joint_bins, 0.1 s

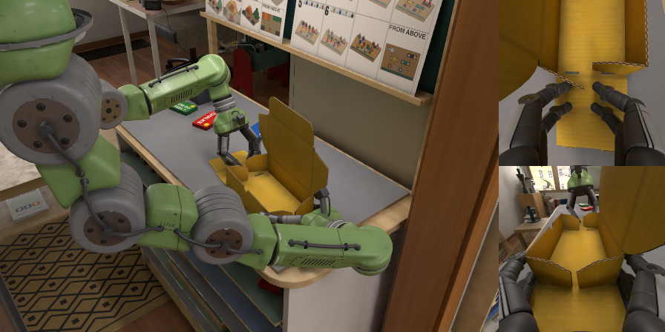R joints 22 12 42 18 113 -125 21, 536 -134 43, 8 96 -27, 100 -9 0, 126, tips 18 -81 140, 18 64 147, -18 61 148, -18 -81 141. L joints 2 -1 67 29 62 -113 29, 568 108 40, 5 -43 -90, -99 12 -11, 30, tips 19 23 147, 18 -24 147, -18 -23 146, -18 22 147. Torso joints 674. Base. Camera -8 -737 718, 48 68 -56, 81 -59 -2

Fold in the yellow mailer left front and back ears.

128 128 128 128 128 128 128 255 128 128 128 128 128 128 128 128 128 128 128 128 122 120 130 137 121 137 127 59 128 128 128 128 128 128 128 128 128 128 128 128 128 128 128 128
